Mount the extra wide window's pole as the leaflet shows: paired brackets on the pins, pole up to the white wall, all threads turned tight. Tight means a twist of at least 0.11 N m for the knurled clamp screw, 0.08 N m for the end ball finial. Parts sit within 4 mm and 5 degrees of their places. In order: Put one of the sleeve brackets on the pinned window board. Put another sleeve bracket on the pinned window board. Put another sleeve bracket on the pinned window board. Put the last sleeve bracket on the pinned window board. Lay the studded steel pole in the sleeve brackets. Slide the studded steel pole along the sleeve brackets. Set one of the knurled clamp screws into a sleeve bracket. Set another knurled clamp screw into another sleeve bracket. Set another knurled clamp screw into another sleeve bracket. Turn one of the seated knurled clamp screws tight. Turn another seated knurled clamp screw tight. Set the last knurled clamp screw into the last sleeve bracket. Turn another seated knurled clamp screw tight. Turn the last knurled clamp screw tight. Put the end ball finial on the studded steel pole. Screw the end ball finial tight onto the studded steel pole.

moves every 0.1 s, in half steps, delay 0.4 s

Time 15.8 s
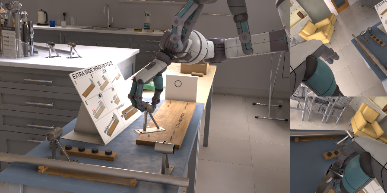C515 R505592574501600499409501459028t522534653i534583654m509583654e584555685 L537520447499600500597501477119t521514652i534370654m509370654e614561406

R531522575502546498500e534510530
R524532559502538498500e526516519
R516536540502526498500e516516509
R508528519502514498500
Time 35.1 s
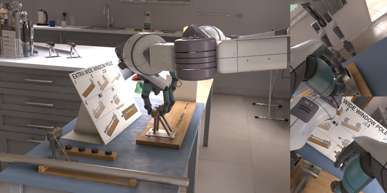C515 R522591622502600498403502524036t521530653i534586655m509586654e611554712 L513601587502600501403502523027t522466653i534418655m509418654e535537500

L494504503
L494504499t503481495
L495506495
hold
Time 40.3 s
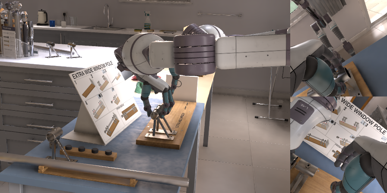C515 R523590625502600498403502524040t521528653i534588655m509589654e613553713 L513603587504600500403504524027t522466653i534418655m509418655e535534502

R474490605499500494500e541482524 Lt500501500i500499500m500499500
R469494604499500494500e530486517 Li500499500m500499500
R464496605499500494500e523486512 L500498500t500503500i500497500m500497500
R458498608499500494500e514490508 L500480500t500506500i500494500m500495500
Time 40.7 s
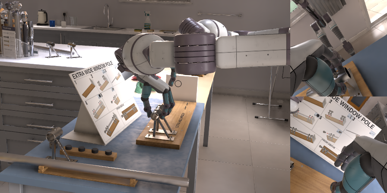C515 R523586646506600498403507524042t521527653i534589655m509589654e624548721 L513604587504600500403503524030t522468653i534417655m509417655e535534502

R456500607499502494500e505490503 L500460500t500501500i500499500m500499500
R455504603499502494500 L500442500t499500500i499500500m500499500
R452504599499500496500 L498432500m500501500e499464496
R448508598501500496500 L500450500e500466498
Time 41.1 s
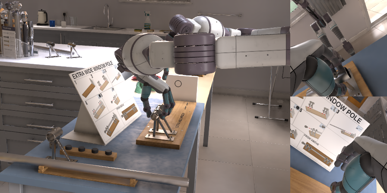C515 R516584667511599497404511524042t521527653i534589655m509589654e630545725 L513603587504600500403503524034t522469653i534415655m509415655e535534502

R444512599501500494500 L500474500e500472500
R440514597499502494500 L500490500e500484500
R437520594499502496500 Le500494500
R436520588501500496500
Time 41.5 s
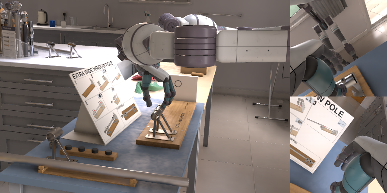C515 R506585689516599495404516524042t521527653i534589655m509589654e630544725 L513591587503600500403503524037t521471653i534414655m509413655e535529502

R435522582501500496500
R429530575501500496500 L500502498
R424536572501500496500
R426538557503500495500
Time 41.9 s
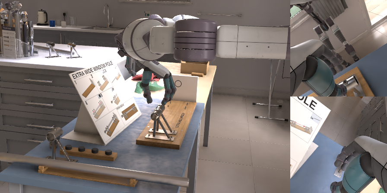C515 R494588708520598493405521524042t521527653i534589655m509589654e621543721 L513589587504600500403503524037t521471653i533414655m509414655e535525502

R433538542503500495500
R450530524
R466522513
R483510505
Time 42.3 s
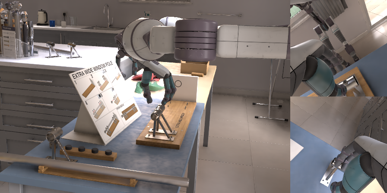C515 R479594724524597492406526524042t521527653i534589655m509589654e605543710 L513589587504600500403503524037t521471653i533414655m509414655e535525502

R492502502 L502498502
R498500500502500500500
hold
hold
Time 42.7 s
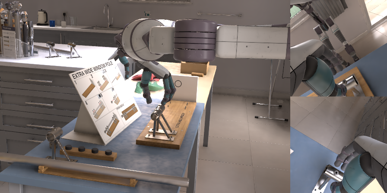C515 R470600729526596492407527524042t521527653i534589655m509589654e589541695 L513590587504600500403504524037t521471653i533414655m509414655e535525502

R500502500
hold
hold
hold
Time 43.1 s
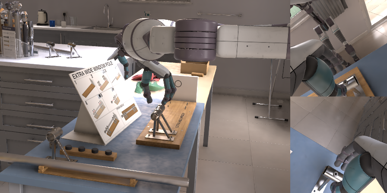C515 R470600729526596493407527524042t521527653i534589655m509589654e587540693 L513589587504600500403504524037t521471653i533414655m509414655e535525502

R500502500
hold
hold
hold
R498508500
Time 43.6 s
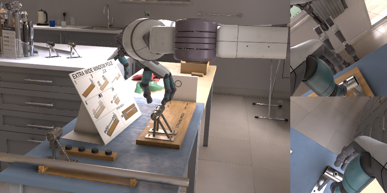C515 R470600729526596493407527524042t521527653i534589655m509589654e587540693 L513589587504600500403504524037t521471653i533414655m509414655e535525502

R498518498500502502500
R496532499
R498536500
R498534498
R500526500t500502500i500498500m500498500
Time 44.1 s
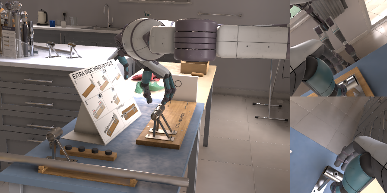C515 R469601729526596493407527524042t521527653i534589655m509589654e587541693 L513589587504600500403504524037t521471653i533414655m509414655e535525502

R500514498t500505500i500495500m500495500
Rt500505500i500495500
Rt500504500i500495500m500495500
Rt500504500i500495500m500495500
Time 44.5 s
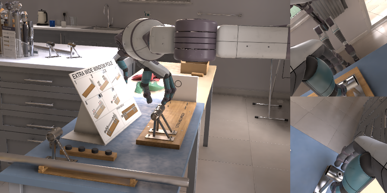C515 R469607729525596493407526525042t521527653i534589655m509589654e587544692 L513589587504600500403504524037t521471653i533414655m509414655e535525502

Ri500499500m500495500
Ri500498499m500499499
R500500500t501510497i499495498m499496498
Rt502518495i499491498m499493497
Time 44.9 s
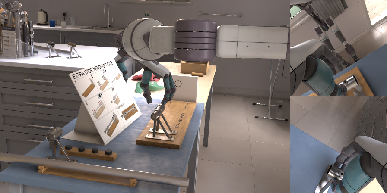C515 R469609729525596493407526525033t521531653i534585655m509585654e586545691 L513589587504600500403504524037t521471653i533414655m509414655e535525502

Rt502519495i499491498m499492497
Rt502519495i499490498m500491497
R500496500
R500490500
R500480500
R500468500e499478506
R500464500
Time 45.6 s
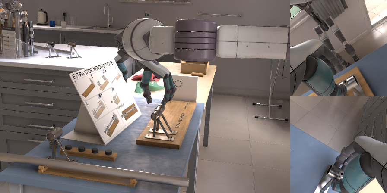C515 R469609729525597493407526525028t521534653i534582654m509582654e587545691 L513589587504600500403504524037t521471653i533414655m509414655e535525502

R500466502
R500480500
hold
hold
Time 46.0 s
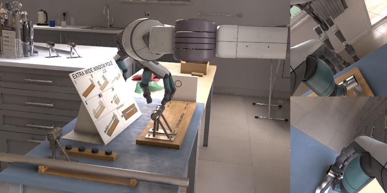C515 R469606729525596493407526525028t521534653i534582655m509582654e587543692 L513590587504600500403504524037t521471653i533414655m509414655e535525502

R502500500
hold
hold
hold
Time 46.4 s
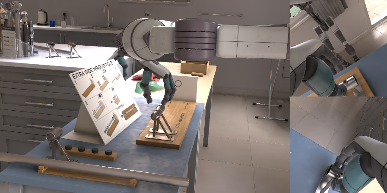C515 R469601729525597493407526525028t521534653i534582655m509582654e587540693 L513589587504600500403504524037t521471653i533414655m509414655e535525502

hold
hold
R498496498 L500500500
hold
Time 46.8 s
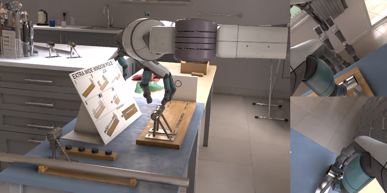C515 R469602729525597493407526525028t521534653i534582655m509582654e587541693 L513589587504600500403504524037t521471653i533414655m509414655e535525502

hold
hold
R510496498
R524490495
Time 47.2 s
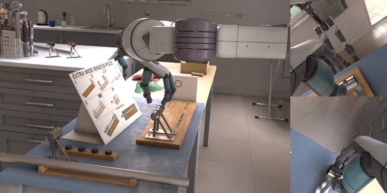C515 R469602729525597493407526525028t521534653i534582655m509582654e587541693 L513589587504600500403504524037t521471653i533414655m509414655e535525502

R547482491
R571474486498498500500
R590472482
R598472479e608506581
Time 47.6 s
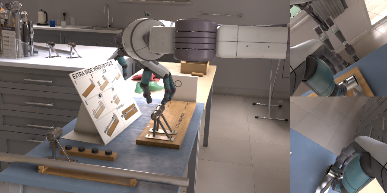C515 R469601728525597493407526525028t522534653i534582655m509582654e588541694 L513590587504600500403504524037t521471653i533414655m509414655e535525502

R599476476e606498571
R597478477498498498500e601496560
R597482477496498499500e600496552
R597484477e596494544
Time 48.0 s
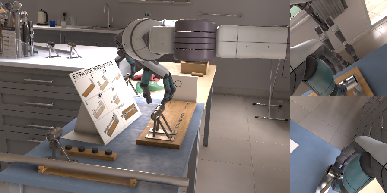C515 R479598726525597494407526524028t521534653i534582655m509582654e605544710 L513590587504600500403504524037t521471653i533414655m509414655e535525502

R603488476e596492540
R607490475498498498500e601490537
R605496475e598490532
R599502476496498499500e597490526
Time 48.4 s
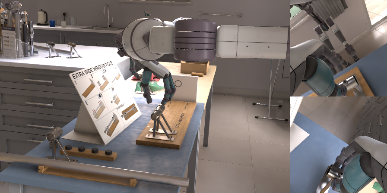C515 R502593721524597494406525523028t522534653i534582655m509582654e627544723 L513589587504600500403504524037t521471653i533414655m509414655e535525502

R591512478e587488520
R582522482e578488515
R560530486
R541534490
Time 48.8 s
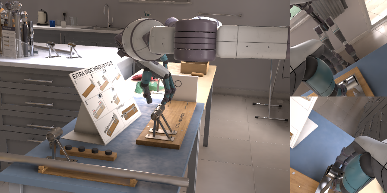C515 R524592716524597494406525523028t521534653i534582655m509582654e647542731 L513590587504600500403504524037t521471653i533414655m509414655e535525502

R520526496498498500500
R508516498
hold
R500500500
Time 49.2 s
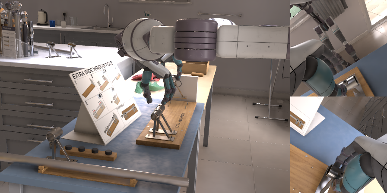C515 R541596712524597493406525522028t521534653i534582655m509582654e663540735 L513590587504600500403504524037t521471653i533414655m509414655e535525502

hold
hold
R498502500
R498504498500502500500
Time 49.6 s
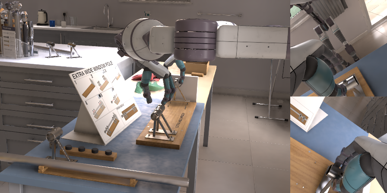C515 R543600712524597493405525521028t522534653i534582655m509582654e667540735 L513589587504600500403504524037t521471653i533414655m509414655e535525502

R500508498
R500508500
R500508500
R500506500
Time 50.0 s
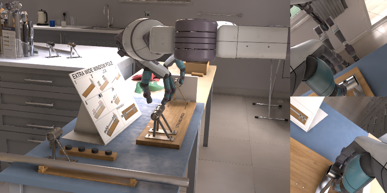C515 R543600712524597492406525521028t521534653i534582655m509582654e666540735 L513589587504600500403504524037t521471653i533414655m509414655e535525502

hold
hold
hold
R500502500 L493500495500492500500t500503500i500497500m500497500
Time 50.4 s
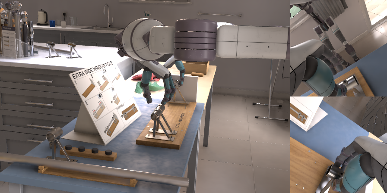C515 R543602712524597492406525522028t521534653i534582655m509582654e666541735 L513589587504600500403504524037t521471653i533414655m509414655e535525502

R500506500 L484500491500484500500
R500508500 L470502483500470500500
R500508498t501514497i499492498m499493498 L459502476500458500500e505502464
Rt500505499i500497499m500498499 L447502468500446502500e507502452
Rt500499500i500501500m500501500 L442502466500440502500e508504447
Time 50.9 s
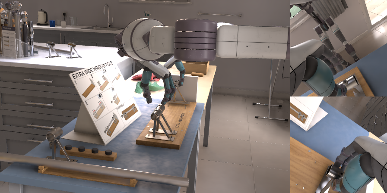C515 R543603712524597492406525522028t522534653i534582655m509582654e666541735 L513589587504600500403504522037t521471653i533413655m509413655e535525501

L441506467500438500500e510508447
R500500500i500501500m500501500 L441504469502440500500e510504449
Rt500499500i500501500m500501500 L441504469500440502500e512504447
Rt500498500i500503500m500503500 L442506466500438502500e514504444
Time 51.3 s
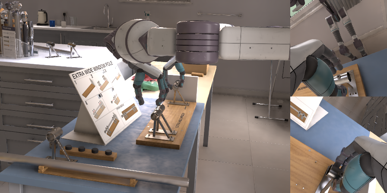C515 R543604712524597492406525522028t521533653i534582655m509582654e666541735 L505590583503600501400503494042t521474653i533411655m509411655e535526495

R498490500t500496500i500504500m500504500 L442506466500438502500e516504444
R494476503m500503500 L442502466500440502500e514500448
R491458504i500502500 L442506466500440502500e516500448
R487440509t500501500i500499500 L441506467500438502500e518498448
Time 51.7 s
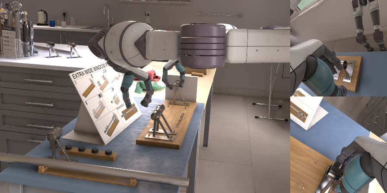C515 R543604712524597492406525522032t521532653i534584655m509584654e666541735 L493590576503600502412503453043t521474653i533411655m509411655e537527485

R481420518t501505500i500497500m499498500 L441504469500438502500e515496454
R477416529t500501500i500498500m500499500 L443506468500440502500e519496453
R466418547t500503500i500498500m500498500 L443506468500438502500e518492456
R459428563t500499500i500501500m500499500 L441506467498436502500e517488460
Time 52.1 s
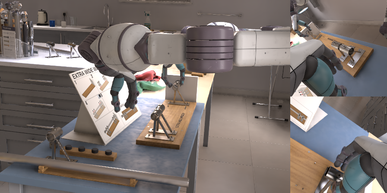C515 R542600712524597492406525522039t521528653i534588655m509588654e665541735 L481591569502600502441503420043t521474653i533411655m509411655e540527475

R457448572t500499500 L438508465498436502500e515486464
R459466569i500501500 L437506468501436504500e514482469
R468484553m500501500 L441508469500438502500e510480478
R478492533 L443506470500440502500e509472484
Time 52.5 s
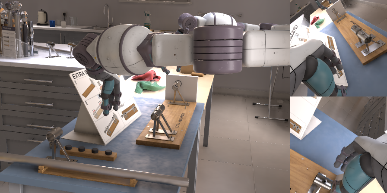C515 R537583718524597492406525522035t521531653i534585655m509586654e660538735 L469592563501600502481503402043t521474653i533411655m509411655e544526466

R491498516 L443506470498440502500
L443506468498438502500
L443508470498440502500
R500502500 L443508470498440502500e495458517
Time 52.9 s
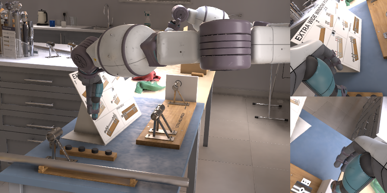C515 R529575731524597491406525521035t521530653i534586655m509586654e652537733 L456594556500600502526502403043t521474653i533411655m509411655e546523461

L443510470498440502500e490452531
L441510471498438502500
L444508472498442502500e487476537
L452514475496448501500e487496535
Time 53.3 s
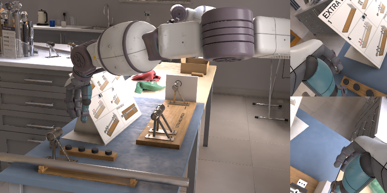C515 R528575733524597492406525522036t521530653i534586655m509587654e650537733 L446595550500600502560501420043t521474653i533411655m509411655e547517461

L466514480496462501500e489508525
L476508490498476500500e492518514
L489504494498488500500e497514505
Le498504502
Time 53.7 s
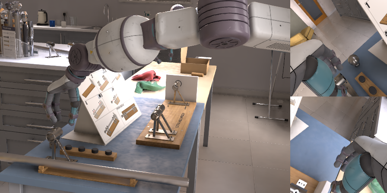C515 R528575733524597492406525522036t521530653i534586655m509587654e650536733 L432597543500600502590501457043t521474653i533411655m509411655e545509467

hold
hold
hold
hold
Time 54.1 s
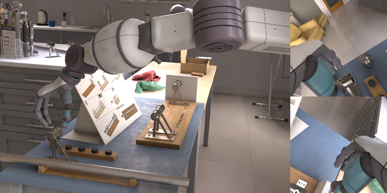C515 R527575733524597492406525522036t521530653i534586655m509587654e650536733 L427599540501600501597500476043t521474653i533411655m509411655e543512470

L500502500
L500502500
hold
hold
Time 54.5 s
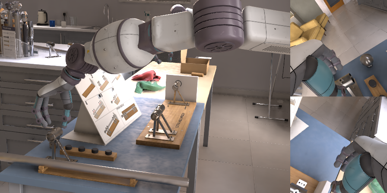C515 R528575733524597492406525522036t521530653i534586655m509587654e650537733 L427599540500600501597500476043t521474653i533411655m509411655e543512471

hold
L500510498500498502500
L499520496
L499532496
L497536496500498500500
L498534498
